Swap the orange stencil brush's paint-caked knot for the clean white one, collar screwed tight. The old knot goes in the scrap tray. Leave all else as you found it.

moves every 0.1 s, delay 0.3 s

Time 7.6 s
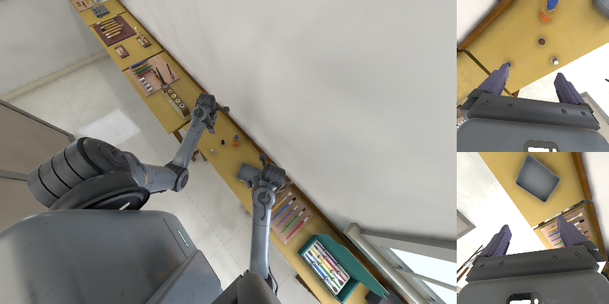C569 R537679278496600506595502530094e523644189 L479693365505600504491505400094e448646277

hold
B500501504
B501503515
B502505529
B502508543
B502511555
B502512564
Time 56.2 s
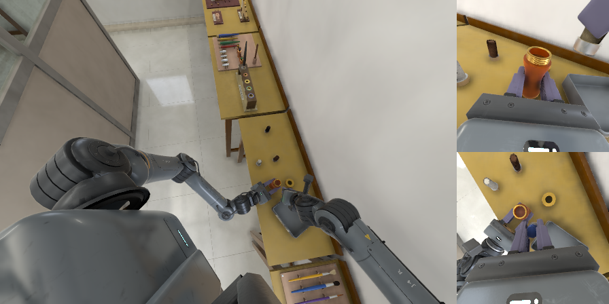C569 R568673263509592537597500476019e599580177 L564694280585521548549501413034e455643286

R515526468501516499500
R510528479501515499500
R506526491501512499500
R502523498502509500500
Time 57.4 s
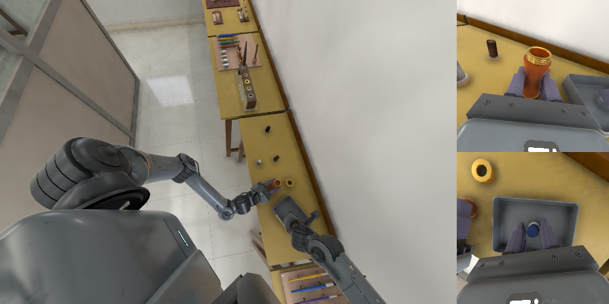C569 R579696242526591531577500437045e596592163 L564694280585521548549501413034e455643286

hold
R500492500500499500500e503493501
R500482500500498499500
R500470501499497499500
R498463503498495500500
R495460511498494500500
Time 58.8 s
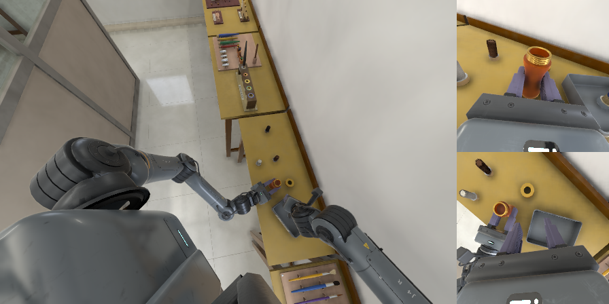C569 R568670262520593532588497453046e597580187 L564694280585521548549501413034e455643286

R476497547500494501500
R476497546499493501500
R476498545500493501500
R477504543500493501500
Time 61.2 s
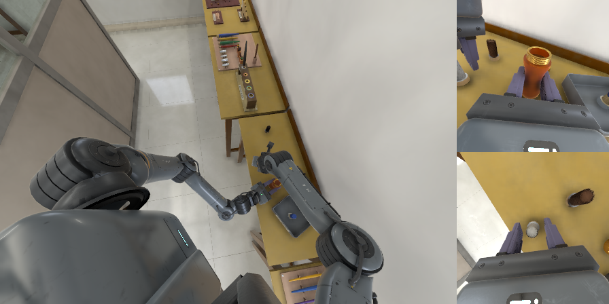C569 R543697309506594533598500481046e566596226 L564694280585521548549501413034e455643286

hold
hold
hold
hold
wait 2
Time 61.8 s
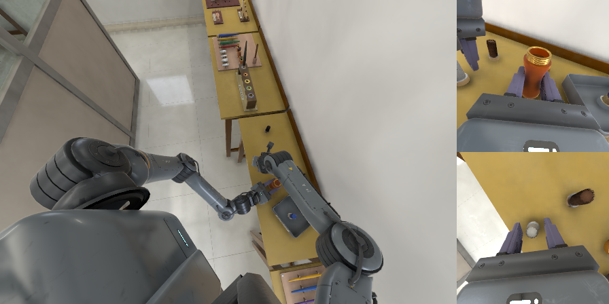C569 R544697309506594533598500481039e566595226 L564694280585521548549501413034e455643286

hold
R500496500
R500488500500499500500
R501477498500497499500
R504468493500495499500
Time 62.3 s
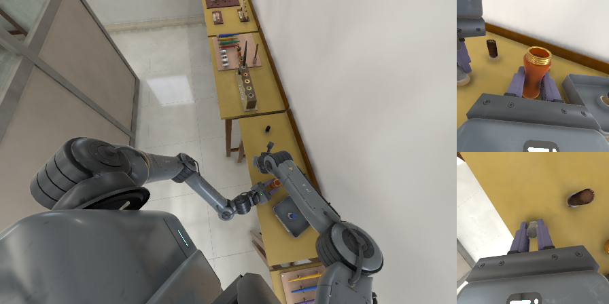C569 R544696309506594533598500481020e567595226 L564694280585521548549501413034e455643286

R509465485500494500500
R515466475499494500500
R519470467499494500500
R520475463500494501500
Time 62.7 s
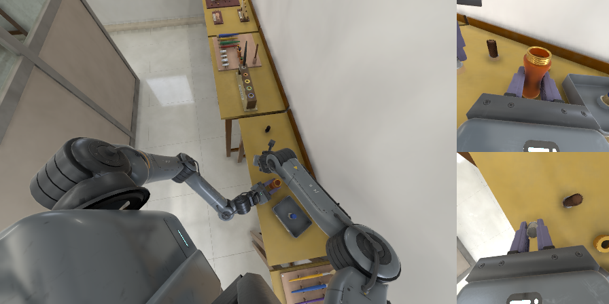C569 R545685307505594534599499487020e575588222 L563694280585521548549501413034e455643286

R520479462500494501500
R520480464500494501500
R518486469499495501500
R514496476499495500500
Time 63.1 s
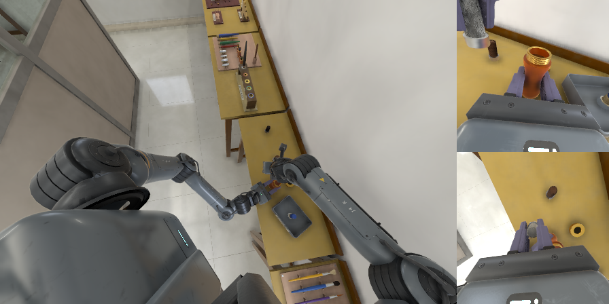C569 R553673293502594534600500496020e589579207 L564694280585521548549501413034e455643286

R508506485500495500500
R503513493
R501512498500498500500
R500506500
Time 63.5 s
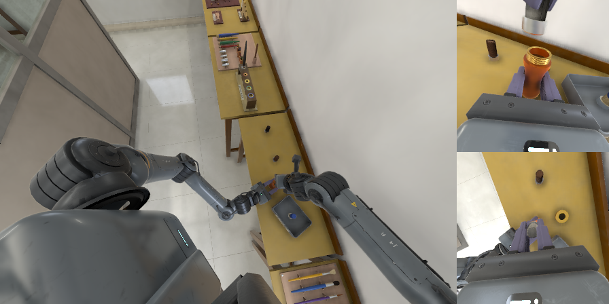C569 R560668280499594534600500504020e595576196 L564694280585521548549501413034e455643286

hold
hold
hold
R500501500
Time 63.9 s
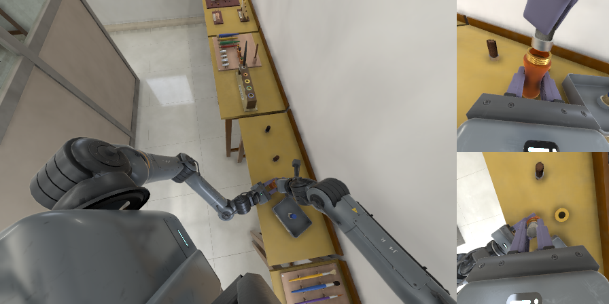C569 R560672279498594534600500507020e595578195 L564694280585521548549501413034e455643286

R500503500
R500505500
R500506500
R500506500
R500506500e499500502
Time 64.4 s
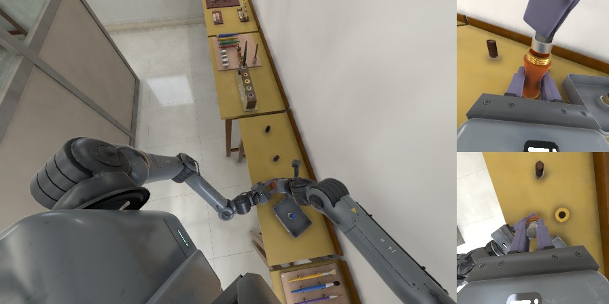C569 R560673279498594534600500507020e595579195 L564694280585521548549501413034e455643286

R500506500
R501505500
R500503500
hold
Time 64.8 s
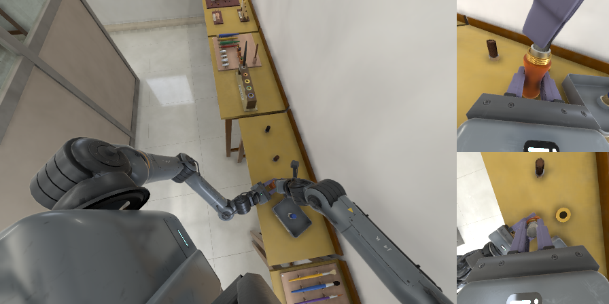C569 R560676279498594534600500507020e594580196 L564694280585521548549501413034e455643286

hold
R500500500
hold
hold
hold
R500500500500500500526
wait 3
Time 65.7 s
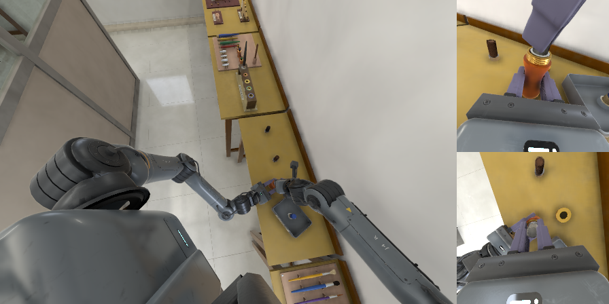C569 R560677279498594534600500507020e594580196 L564694280585521548549501413034e455643286

hold
hold
R500498500
R500492500500497499500
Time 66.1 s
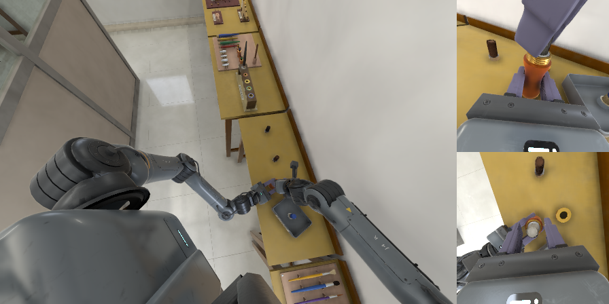C569 R560677279498594534600500507046e594580196 L564694280585521548549501413034e455643286

R500484500499493497500
R502473500499489496500
R506466501498485495500
R516471502496483494500
R526482504494482494512
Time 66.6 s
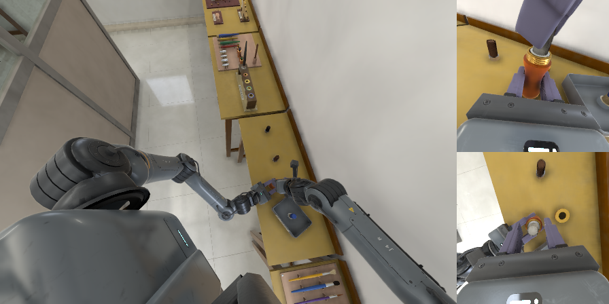C569 R560672279498594533599497514046e595575196 L564694280585521548549501413034e455643286

R533495505492482495500
R535508506491481495500
R531523504491480495500
R523534502491479496500
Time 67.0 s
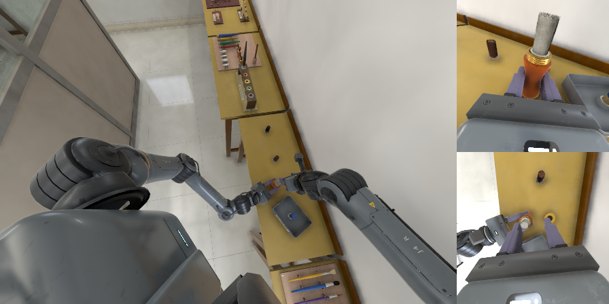C569 R569661280498596526592491539046e594565199 L564694280585521548549501413034e455643286

R514540501491480496500
R508540500492481497500
R504539499494483498500
R503535499495485498500
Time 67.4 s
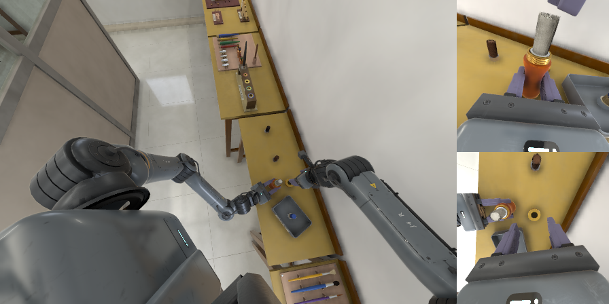C569 R581673282498599512575493566058e588569211 L564694280585521548549501413034e455643286

R501527499496489499500
R500518499497493499500
R500509499
R500503500500499500500
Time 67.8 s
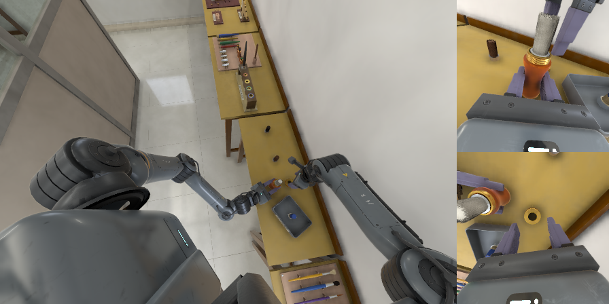C569 R583689282500600502556498583058e580577220 L564694280585521548549501413034e455643286

hold
hold
R500505500
R501512501
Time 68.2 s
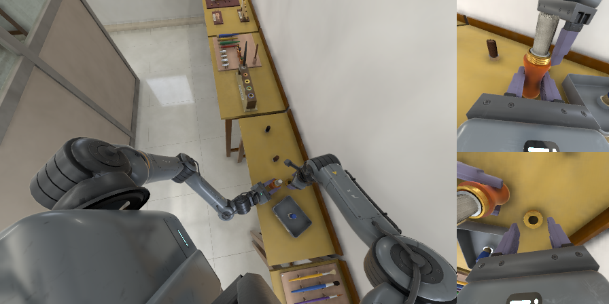C569 R582692281500600500552500585058e579579221 L564694280585521548549501413034e455643286

R500517501499500500500
R500519500
R500516500
R501512500
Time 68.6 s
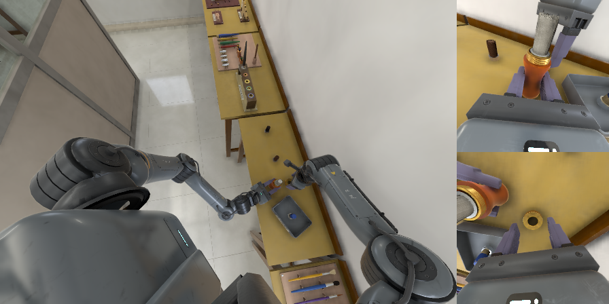C569 R583696282500600500552500585058e577582223 L564694280585521548549501413034e455643286

hold
R499502500
R500500500
hold
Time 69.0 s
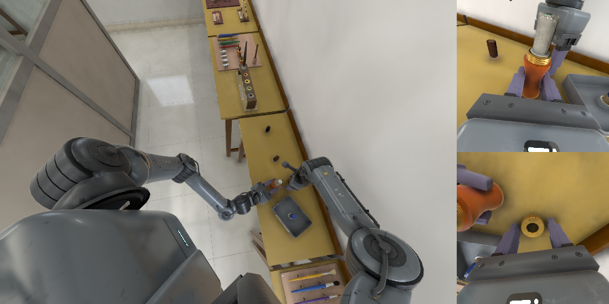C569 R583702282500600500552500585058e574586224 L564694280585521548549501413034e455643286

R500500500500500500481
R500500500
hold
hold
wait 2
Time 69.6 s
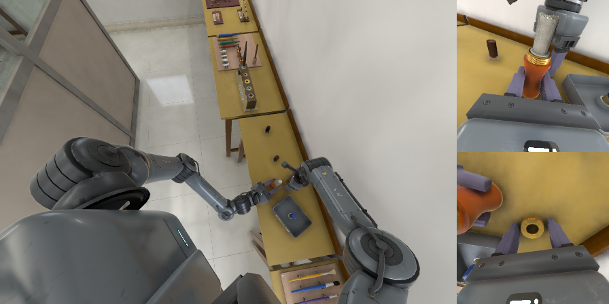C569 R583702282500600500552500585058e574586224 L564694280585521548549501413034e455643286

R500498500500500500490
R500491500500498500490
R500481500500495500490
R500469501500493500500
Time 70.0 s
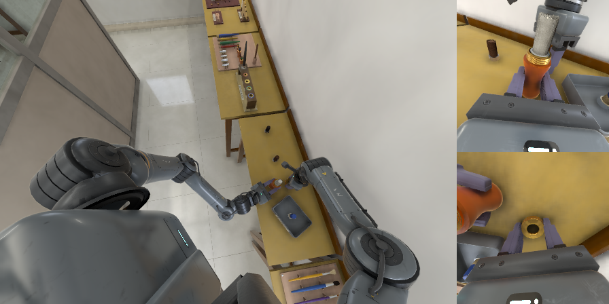C569 R583702282500600500552500585042e574586224 L563694280585521548549501413034e455643286

R499461500500491500500
R497456499500489500500
R494454499500488500500
R489453499500487500500
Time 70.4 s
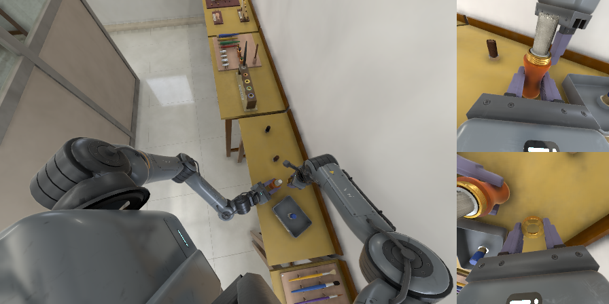C569 R582690282500600500543500590042e579576222 L564694280585521548549501413034e455643286

R484456497499486500500
R475467496499487500500
R467479495500488500500
R464491494500489501500
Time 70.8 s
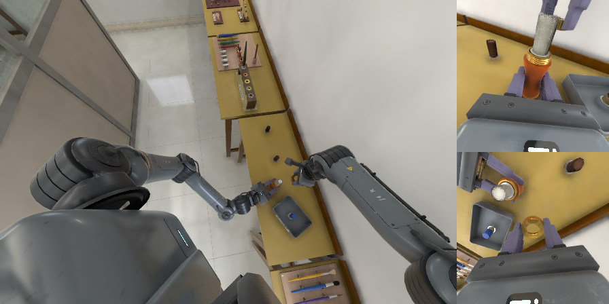C569 R578669281501600500524500597042e583560218 L564694280585521548549501413034e455643286

R466499495500490501500
R478507497500492500500
R490512499500494500500
R497509499
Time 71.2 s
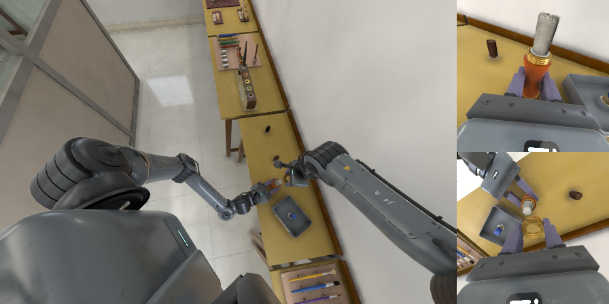C569 R563664279500600500508500600042e582554219 L564694280585521548549501413034e455643286

hold
R500500500
hold
R500501500500499500500
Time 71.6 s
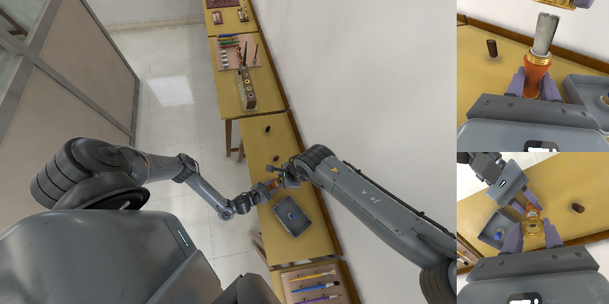C569 R560667278500600500502500600042e581556220 L564694280585521548549501413034e455643286

R500506500500494500500
R499512500500489500500
R499516500500486500500
R500518500500484500500
R500517500500483500500
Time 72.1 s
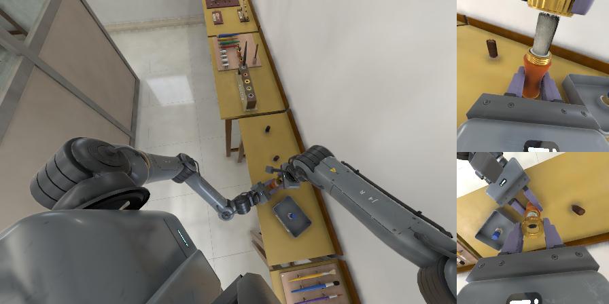C569 R560670278500600500493500600042e581557221 L564694280585521548549501413034e455643286

R500516500500484500500
R500513500500489500500
R500509500
R500507500500499500500
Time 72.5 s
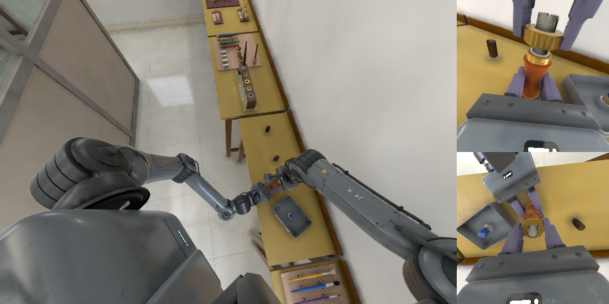C569 R560678278500600500469500595042e579560224 L564694280585521548549501413034e455643286

R500507500
hold
hold
R500503500501523500500
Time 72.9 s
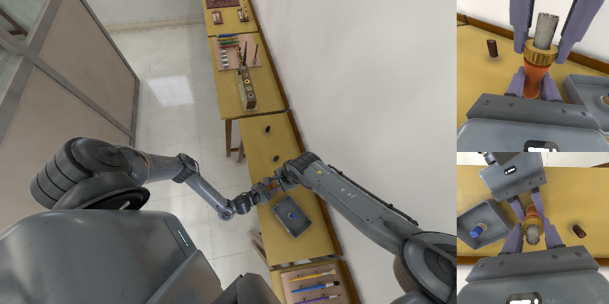C569 R560681278500600500465500594042e578562225 L563694280585521548549500413034e455643286

R500503500501546500500
R500503500500555500500
R500503500500556500500
R500503500501556500500
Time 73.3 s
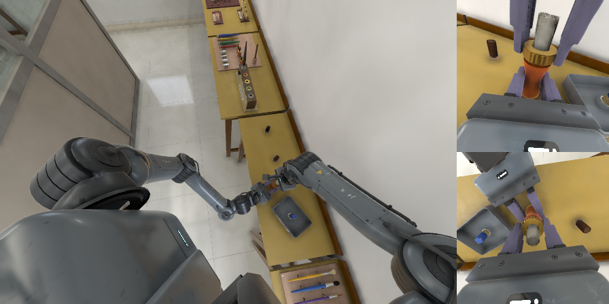C569 R560681278500600500498500600042e579566223 L563694280585521548549500413034e455643286

R500503500501556500500
R500503499500556500500
R499503499500556500500e502515494
R499502499500556500500
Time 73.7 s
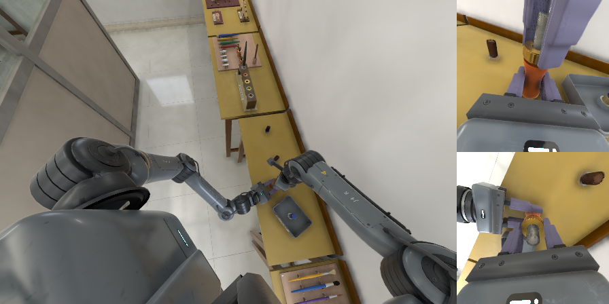C569 R560681278500600500572500569042e582573219 L563694280585521548549500413034e455643286

R499502499500556500500
R499502499500556500500
R499502499500556500500
R499502499500556500500
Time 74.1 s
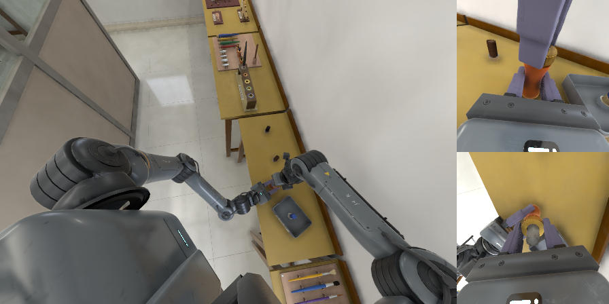C569 R560681278500600500600500493042e583580216 L563694280585521548549500413034e455643286

R499502500500556501500e499507498
R499502500500556501500e499502501
R499502500500556500500e499501501
R498502500500556500500e499504500
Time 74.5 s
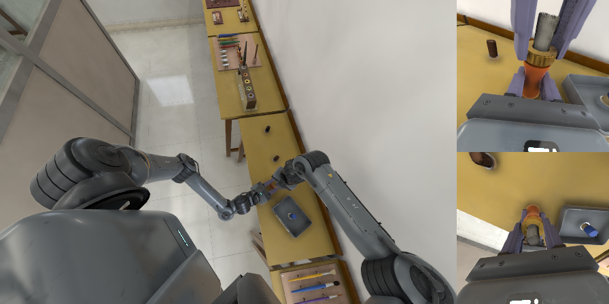C569 R560681278500600500562500421042e583585214 L563694280585521548549500413034e455643286

R499502500500556501500e500502499
R499502500500556501500e500500500
R498502500500556500500e499501500
R498502500500556500500e499500501
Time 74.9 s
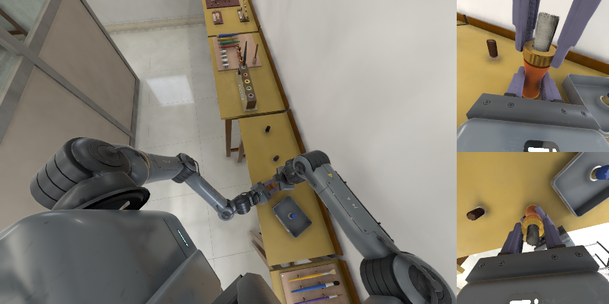C569 R560681278500600500483500401042e583585214 L563694280585521548549500413034e455643286

R499502500500556501500
R499502500500556501500e500502500
R499502500500556500500e500499501
R499502500500556500500e500499500
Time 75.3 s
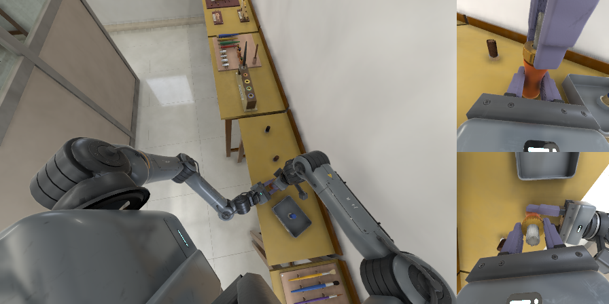C569 R560682278500600500416500446042e582586214 L563694280585521548549500413034e455643286

R499502500500556500500e500500499
R499502500500556501500e499502501
R499502500500552500510
R499502500500532500500
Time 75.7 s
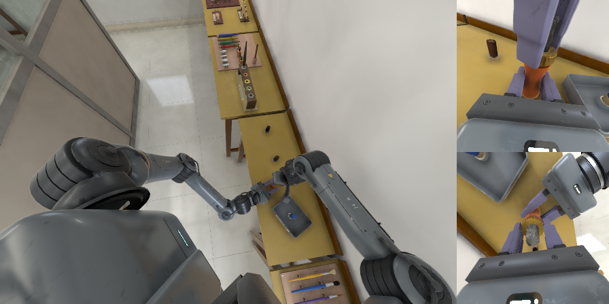C569 R560681278500600500404500527042e583585214 L564694280585521548549500413034e455643286

R499502500501512500500
hold
hold
hold
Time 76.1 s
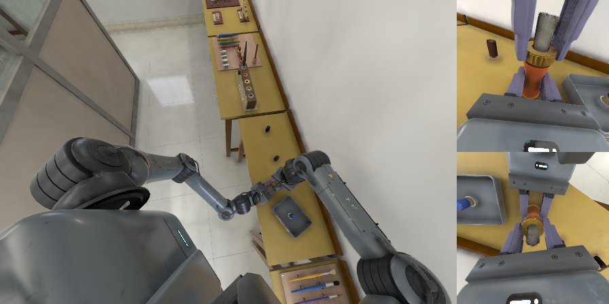C569 R560681278501600500428500569042e582588213 L564694280585521548549500413034e455643286

R501499500500496500500
R501499500500477500500
R500500500500457500500e501487505
R499500501500447500500
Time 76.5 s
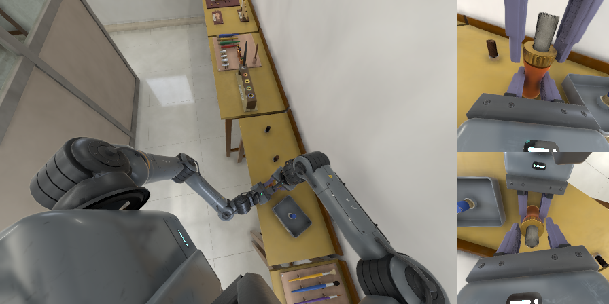C569 R560682278500600500426500568052e582588213 L564694280585521548549501413034e455643286

R500500501500445500500
R500500500499445500500
R500500499499445500500e498482509
R500499500500445500500
